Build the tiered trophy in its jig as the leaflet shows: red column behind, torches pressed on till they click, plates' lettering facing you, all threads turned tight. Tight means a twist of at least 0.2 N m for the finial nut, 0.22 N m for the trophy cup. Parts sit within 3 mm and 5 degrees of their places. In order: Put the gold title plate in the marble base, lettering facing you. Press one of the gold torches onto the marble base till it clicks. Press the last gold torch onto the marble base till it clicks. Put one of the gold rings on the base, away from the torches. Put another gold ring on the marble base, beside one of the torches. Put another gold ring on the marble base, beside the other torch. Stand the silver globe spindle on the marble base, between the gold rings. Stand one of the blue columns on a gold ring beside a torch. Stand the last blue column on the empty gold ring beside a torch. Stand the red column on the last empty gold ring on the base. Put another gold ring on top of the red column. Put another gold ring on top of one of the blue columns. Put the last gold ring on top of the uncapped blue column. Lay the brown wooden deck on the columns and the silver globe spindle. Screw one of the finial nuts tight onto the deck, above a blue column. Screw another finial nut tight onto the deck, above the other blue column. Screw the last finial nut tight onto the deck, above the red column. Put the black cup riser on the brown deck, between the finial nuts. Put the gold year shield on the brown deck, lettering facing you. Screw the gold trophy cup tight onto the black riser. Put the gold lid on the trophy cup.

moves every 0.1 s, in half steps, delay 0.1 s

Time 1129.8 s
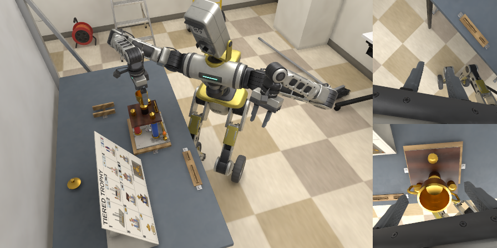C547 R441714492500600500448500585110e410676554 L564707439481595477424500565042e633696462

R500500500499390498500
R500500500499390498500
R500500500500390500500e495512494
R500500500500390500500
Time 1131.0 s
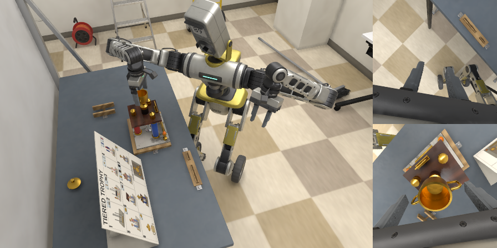C547 R441714492500600500502500400110e406685549 L564707439481595477424500565042e633695462

R500500500500390500500e499508494
R500500500500390500500
R500500500500390500500e500500500
R500500500500390500500e501496502
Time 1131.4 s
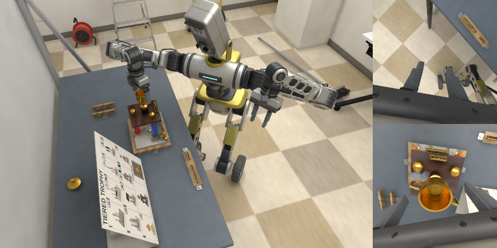C547 R441714492500600500576500435110e406687548 L564707439481595477424500565042e633696462

R500498500500390500500
R500500500500390500500
R500502500500394500500e497508495
R500500500500402500500
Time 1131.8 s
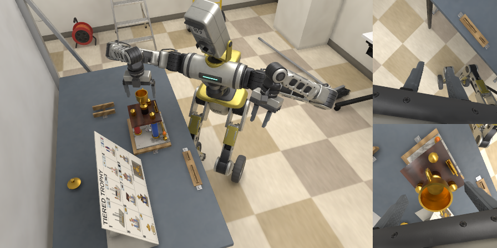C547 R441714492500600500600500502110e406688547 L564707439481595477424500565042e633696462

R500500500500440500500
R500500500502480499500
R500500500
R500500500500500500460
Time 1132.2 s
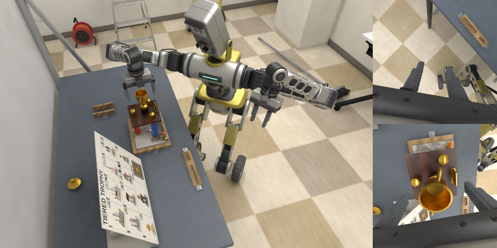C547 R441714492500600501593499538110e405689547 L564707439481595477424500565042e633695462

R500500500500500500460
R500500500500500500460
R500500500500500500460
R500500500500500500460
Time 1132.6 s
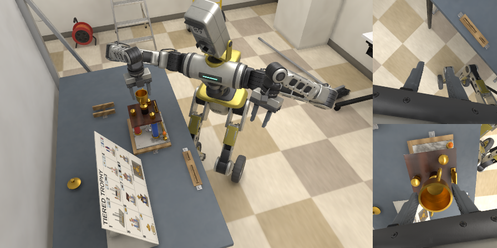C547 R441714492500600501593499538057e405689547 L564707439481595477424500565042e633695462

R497500499500502500490
R497500499500508500490
R497500499500544500490
R497500499500584500500e503488507
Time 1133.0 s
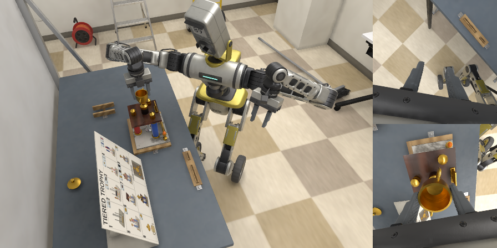C547 R441714492500600501595499532057e405689547 L564707439481595477424500565042e633695462

R497500499501604502500
R497500499501610502500
R497500499501612502500e504486509
R497500499501612502500
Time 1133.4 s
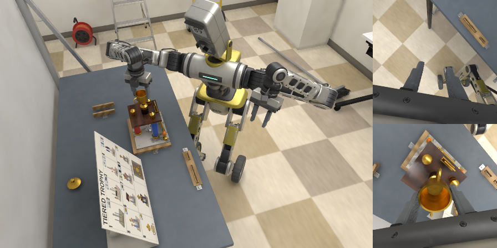C547 R441714492501600500590499457057e406687548 L564707439481595477424500565042e633695462

R497500499501612502500
R497500499501612502500
R496500500503612501500e505484506
R496500500503612501500
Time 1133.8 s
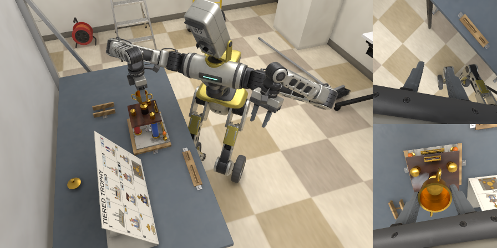C547 R441714492501600500529499404057e406685550 L564707439481595477424500565042e633696462

R496500500503612501500
R496500502503612501500e505486506
R496500502503612501500
R496500502503612501500
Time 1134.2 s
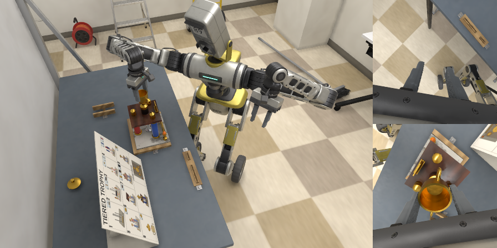C547 R441714491500600499448499414057e407682552 L564707439481595477424500565042e633696462

R496500502504612500500e507484505
R496500502504612500500
R496500502502612499500
R497500504502612499500e506486508
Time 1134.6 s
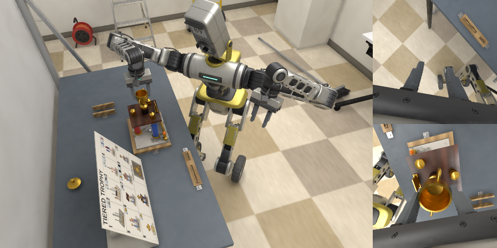C547 R441714491500600500402500481057e409679553 L564707439481595477424500565042e633696462

R499500503502612499500
R499502503502612499500
R499502503502612499500e509484509
R499502503502612499500
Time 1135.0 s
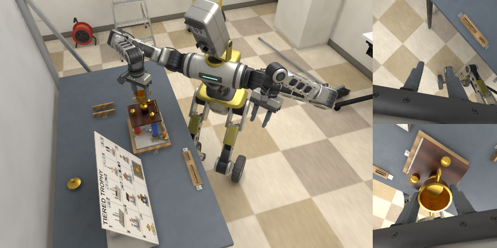C547 R441714491500600500427500568057e410675555 L564707439481595477424500565042e633696462

R499502503502612499500
R499502503502612499500e509482509
R498502501500612500500e505488506
R498502501500612500500
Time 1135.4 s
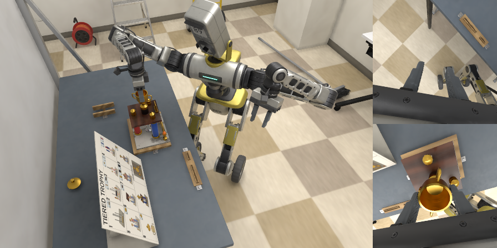C547 R441714492500600500491500600057e412672556 L564707439481595477424500565042e633695462

R500502500500608500500
R500502500500598500500
R500502500500560500500
R498500501500522500500
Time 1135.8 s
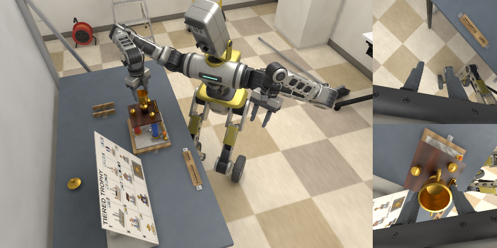C547 R441714492500600500562500579057e413670557 L564707439481595477424500565042e633695462

hold
hold
R500500500500500500540
R500500500500500500540
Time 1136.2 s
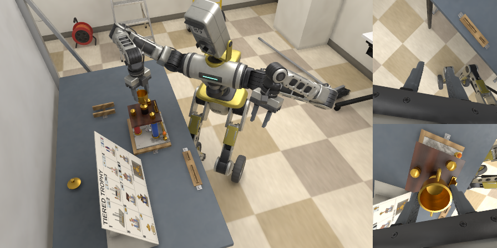C547 R441714492500600500565500576059e413670557 L564707439481595477424500565042e633695462

R500500500500498500540
R500500500500498500520
hold
hold
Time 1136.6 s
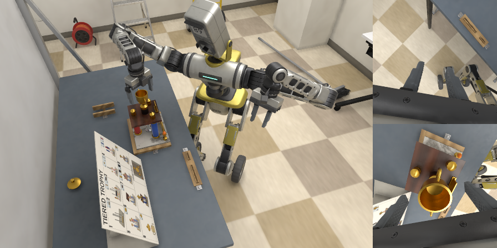C547 R441714492500600500564500576110e413670557 L564707439481595477424500565042e633695462

R500500500500496500500
R500500500500476500500
R500500500500448500500
R500500500500420500500
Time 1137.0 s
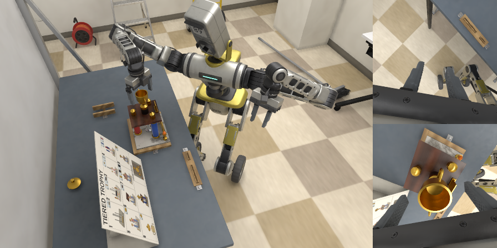C547 R441714492500600500554500584110e413671557 L564707439481595477424500565042e633695462

R500502500500400500500
R500500500500392500500e492514493
R500500500500390500500
R500500500500390500500
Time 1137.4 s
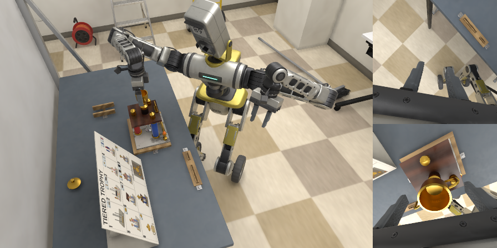C547 R441714492500600500482500598110e411674555 L564707439481595477424500565042e633695462

R498502501500390500500e495514494
R500500500499390498500
R500498500499390498500
R499500498500390500500e494510492
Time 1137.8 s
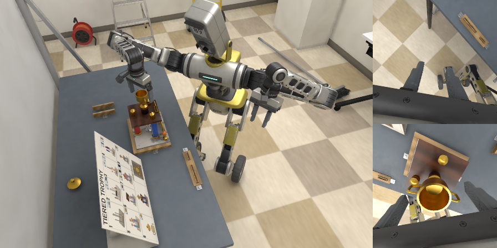C547 R441714492500600500410500543110e409679553 L564707439481595477424500565042e633696462

R499502498500390500500
R500500500500390500500
R501500502500390500500
R500500500500390500500e497508495
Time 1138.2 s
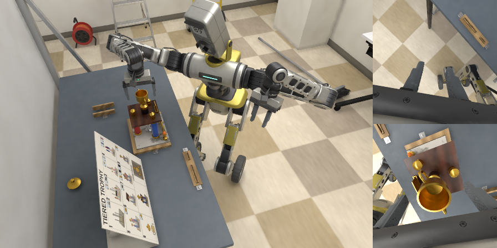C547 R441714492500600500408500462110e407681552 L564707439481595477424500565042e633695462

R500500500500390500500
R500500500500390500500
R500500500500390500500e497510495
R500500500502390499500
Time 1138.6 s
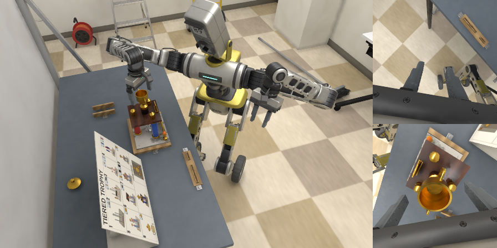C547 R441714492500600500457500410110e407683551 L564707439481595477424500565042e633695462

R500500500502390499500
R500500500499390498500e496510495
R500500500499390498500
R500500500500390500500
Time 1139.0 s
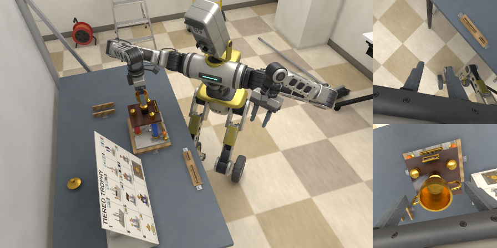C547 R441714492500600500538500407110e406685549 L564707439481595477424500565042e633695462

R500502500500394500500
R500500500500412500500e501498502
R500500500500434500500e503488507
R500498500500464500500
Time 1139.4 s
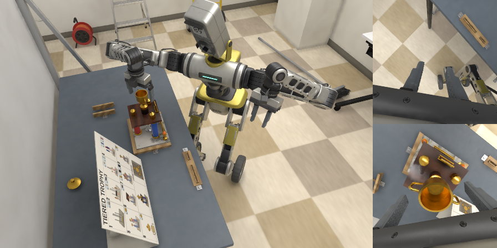C547 R441714492500600500592500460110e406686549 L564707439481595477424500565042e633696462

R500500500500488500500
hold
R500500500500500500460
R500500500500500500460
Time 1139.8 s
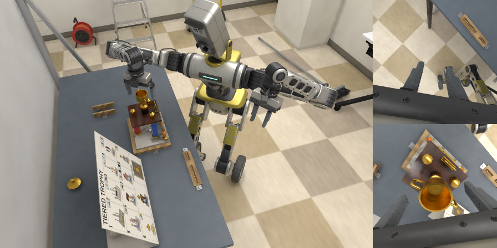C547 R441714492500600500594500465110e406686549 L564707439481595477424500565042e633695462

R500500500500502500460
R500500500500502500460
R500500500500500500460
R498500501500500500490
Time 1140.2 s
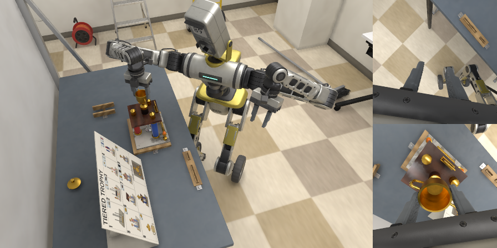C547 R441714492500600500594500465057e406686549 L564707439481595477424500565042e633695462

R498500501500506500490
R498500501500534500490
R498500501500566500500
R498500501500592500500e503490507
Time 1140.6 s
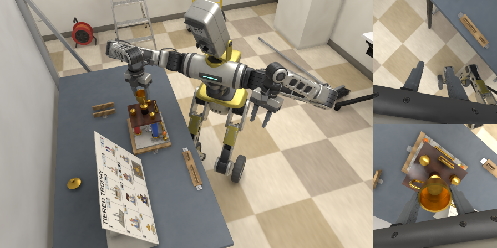C547 R441714492500600500582500443057e406686549 L564707439481595477424500565042e633695462

R498500501500606500500
R498500501501610502500e504486509
R498500501501612502500
R498500501503612501500
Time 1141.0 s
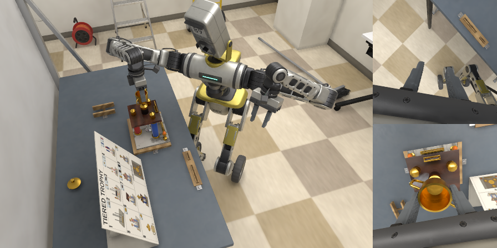C547 R441714492500600500515500401057e407683551 L564707439481595477424500565042e633696462

R498500501503612501500e504486509
R498500501503612501500
R498500501503612501500
R498500501502610499500e506484508
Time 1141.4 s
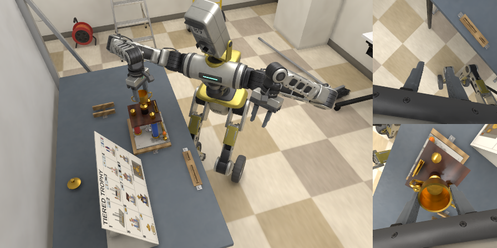C547 R441714492500600500436500423057e408681552 L564707439481595477424500565042e633696462

R498500501502610499500
R498500501502610499500
R498500501502612499500e508484507
R498500501502612499500
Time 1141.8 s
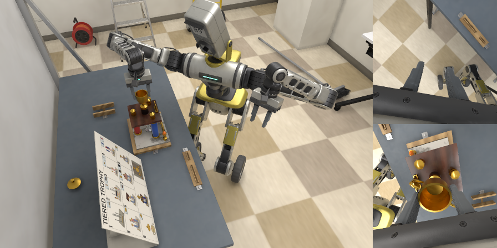C547 R441714492500600500400500495057e409678554 L564707439481595477424500565042e633696462

R498500501502608499500
R498500501502598499500
R498500501502582499500e507486505
R498500501502550499500
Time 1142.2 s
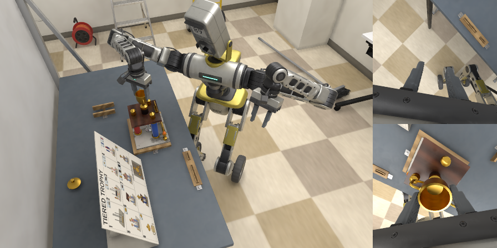C547 R441714492500600500421500562057e410675555 L564707439481595477424500565042e633696462

R498500501500522500500
hold
hold
R498500501500504500511
hold
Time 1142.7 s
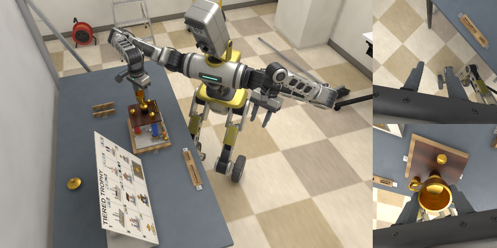C547 R441714492501600500426500568056e411675555 L564707439481595477424500565042e633696462

hold
hold
hold
hold
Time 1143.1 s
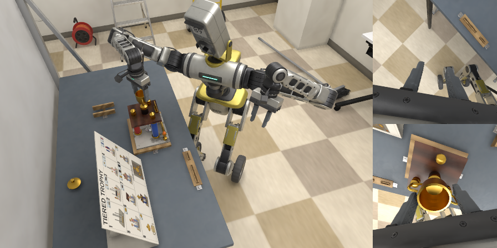C547 R441714492501600501427500569067e411675555 L564707439481595477424500565042e633696462

R500480500
R497460499
R479454499497498504500
R454462498493498508500
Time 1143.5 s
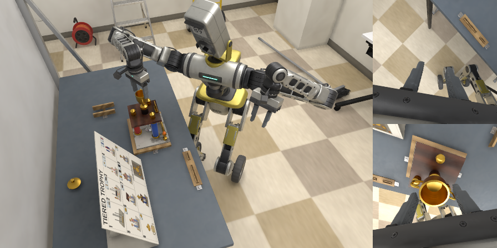C547 R440709492500600500427500569067e411673555 L564707439481595477424500565042e633696462

R435478498491498509500
R423494497489498510500
R418502495488498512500
R418502495488498512500e491522527
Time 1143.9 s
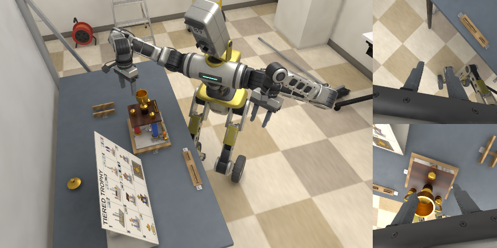C547 R425705491493600493426500568067e410676559 L564707439481595477424500565042e633696462

R419500497487496511500
R420498496487496511500
R430500498491498509500
R445500497493500508500
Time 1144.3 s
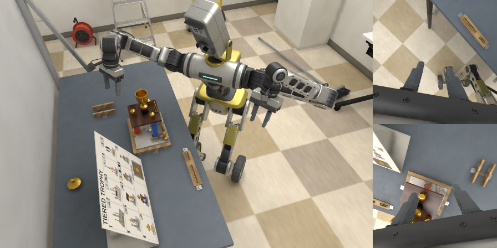C547 R408705490486598484425500566067e408682564 L564707439481595477424500565042e633695462

R463500498495500507500
R477500498495498504500
hold
hold
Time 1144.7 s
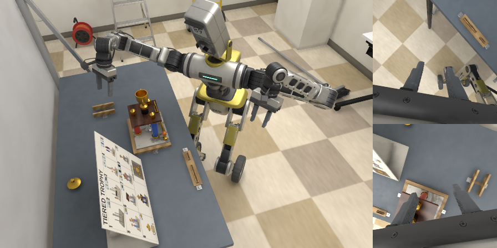C547 R400705490483596480424500565067e407684565 L564707439481595477424500565042e633695462

R500500500
hold
B500500501
B500500509
B500500524
R502500499 B500500540
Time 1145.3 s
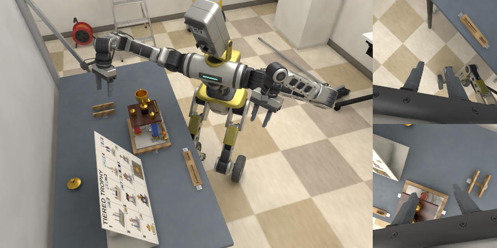C547 R401705489483596479423500564067e407684564 L565707439481595477424500565042e634695463

R504500498 L503500501 B500500553
L503500501 B500500562
R501498497 B500500567
B500500566
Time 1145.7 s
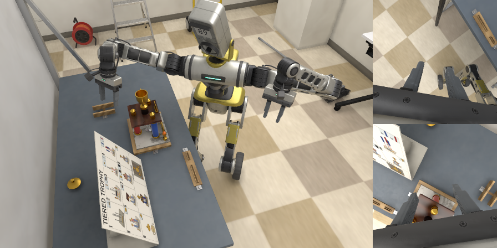C547 R413705466487596477413500550067e406684538 L583707447485595474413500550042e648696486

R500500500 B500500561
B501500551
B501500537
B500500520
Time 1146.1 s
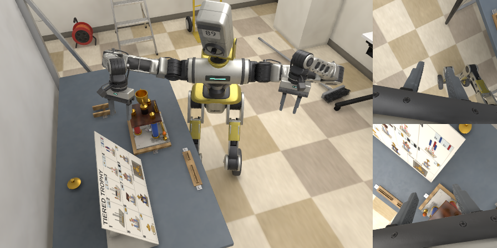C547 R427705448491596475406500535067e408684521 L598707456489595472407500536042e655696502

R498500501
R497500504 L497500499
hold
hold
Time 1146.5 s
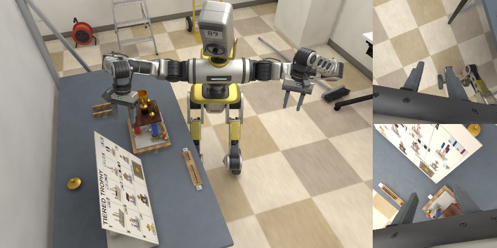C547 R430705444492596475405500532067e408684517 L601707458491595472405500532042e656696506

hold
R477500489496500502469
R451500477490498503500
R428500466485496505500
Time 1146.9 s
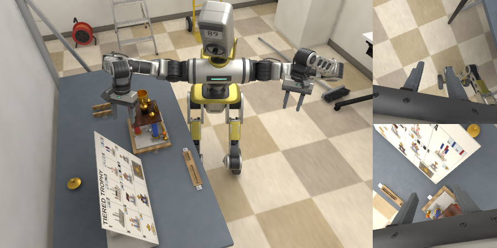C547 R427705443491596473405500532047e408686518 L601707458491595472405500532042e656695506

R411498458481496507500
R402498454479498508500
R400498453478498506500
R400500453477496507500
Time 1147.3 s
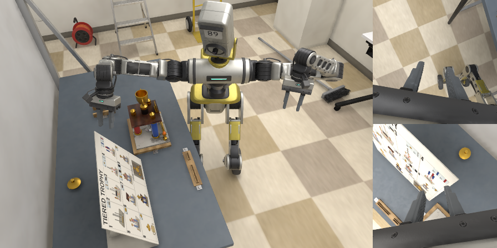C547 R407704434488591460404500529036e406690518 L601707458491595472405500532042e656696506

R401506455477496507500e496510506
R409528457479496508500
R418548459481496507500
R428570466485498505500
